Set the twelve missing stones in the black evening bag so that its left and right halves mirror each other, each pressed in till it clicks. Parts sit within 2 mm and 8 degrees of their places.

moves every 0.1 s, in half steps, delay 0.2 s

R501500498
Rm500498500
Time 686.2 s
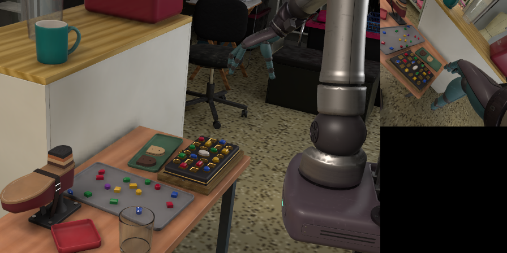C524 R556631638500600500401500517096t515488623i521606624m504606625r487607622l472604602e590542558

Ri498500500m500481499r500489501l500498501
Ri496500500m500456485r500458494l502476507
Ri495500500m502446462r502437467l506446496
Rm502460457r503451448l507440468
Ri498500500m502484470l505463455
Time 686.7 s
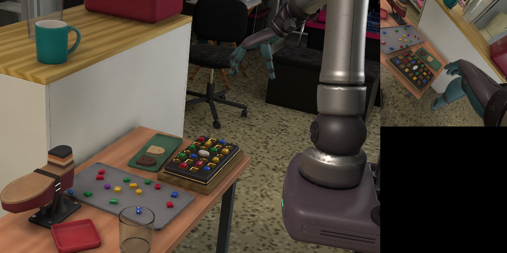C524 R556631638500600500401500517091t515488623i519605624m504582622r487589622l472597606e590542558

Rl501490466
Rm500499494l500500486
Rt500501500i500499500m500500496r500501495l500501494
R488504488t500512501i500489501m500500497
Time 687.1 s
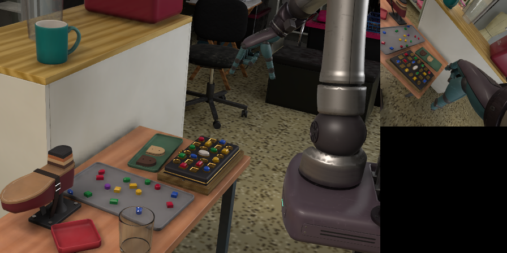C524 R556631638500600500401500517072t515488623i515605624m506544579r490540571l479538566e590542558

R469512471500504500500t500515501i500487501r500500497
R442524447500508500500t500513499i500485495
R422534428500516500500t500511493i500486487
R410540416500520500500t501513484i501487483
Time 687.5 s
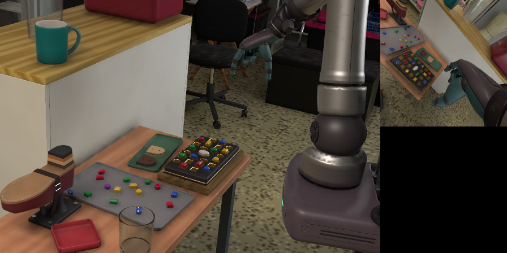C524 R554632637500600500402500518056t515498624i515595625m506544575r490540566l479539560e590542557

R405542412500522500500t501510485i501490489
R405544412500524500500t501510489i501490495
R405544412502524501500t501510496
R405546412502524501500t500507499i500495500
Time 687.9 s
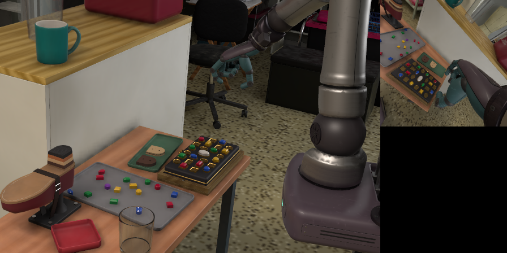C524 R539638623500600500404500528030t516515610i516577608m506544575r490540566l479539560e589540548

R405546412502522501500t500503500i501495500
R408546415500522500500
R412546421500522500500
R420542429500520500500t500503500i500499500
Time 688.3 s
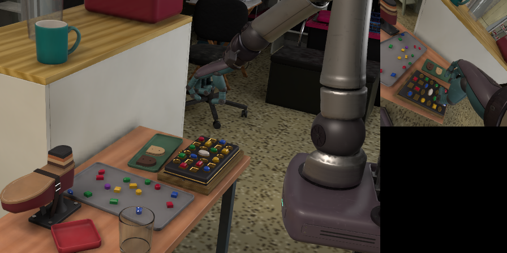C524 R522647608500600500409500542017t517524607i517568608m506544575r490540566l479539560e588539544

R431538438499518502500
R441534444499514502500t501504500
R446532449499514502500t500501499i500498499m500500499r500500499l500500499e437510473
R447534451502514501500i499500500m500500499r499500500e428514460
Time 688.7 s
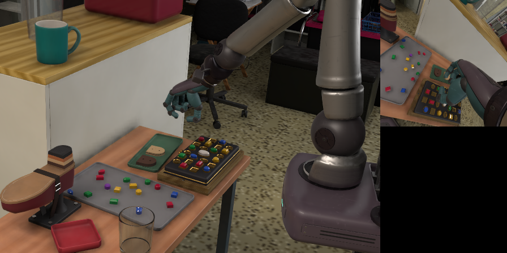C524 R508655595501600500415501553014t517526607i518566608m506544575r490540566l479539560e580540544

R449536452502516501500t500501500m501500500r499500500e419520446
R458534460502514501500t500501500i500501500m500500501r500500501l501500500e426520444
R472528473499512502500e445518457
R486518487e466512477
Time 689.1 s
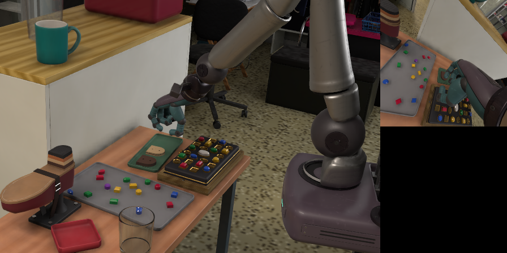C524 R498661586501600500420500560012t517527606i517566608m506544574r490540566l478539559e568542538

Re484506491
hold
hold
hold
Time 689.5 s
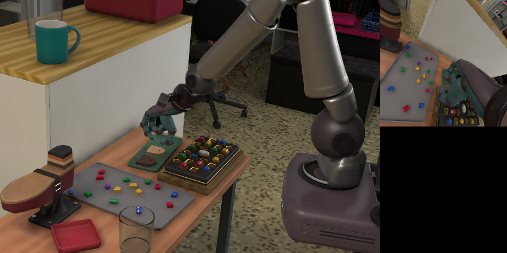C524 R494665583500600500423500564012t517528606i518566607m506544575r490540567l479539559e560545532

R496516505502496501500t500501500i500498500
R490532509502492501500t500502500m500500499r500500499
R485548515502484501500t501500500i500500501m500500499
R481554518503478503500t500503499i500497499
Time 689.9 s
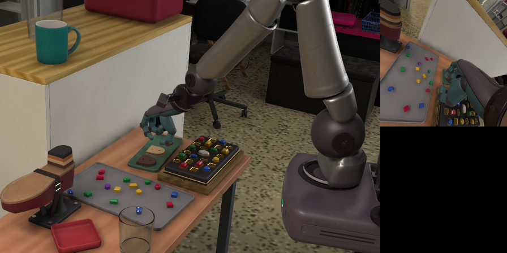C524 R494666583500600500423500564011t517528606i518566607m506544575r490540567l479539559e560545533

R479558519502472505500t500500501i500499500m500500501
R473568521503468508500t500500501e481544631
R471576522503464508500
R474574519502462510500t500499500
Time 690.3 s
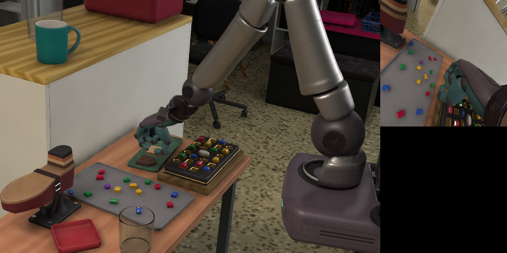C524 R490675586499600502416498554008t517530606i518564607m506543574r490540566l479539559e556549550

R480564516501466509500
R489546511501474507500
R493530506500482504500
hold
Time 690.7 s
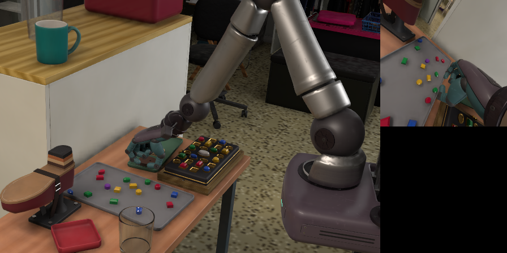C524 R485688590494600503406493534010t517529607i518564608m506543574r490540566l479539559e553559572

R500506500499496502500
hold
hold
hold
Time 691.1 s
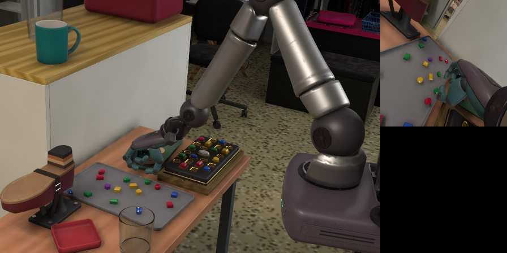C524 R484692590492600502404492527010t517529607i518564608m506543574r490540566l479539559e554564580

hold
hold
R503498499
R504498500
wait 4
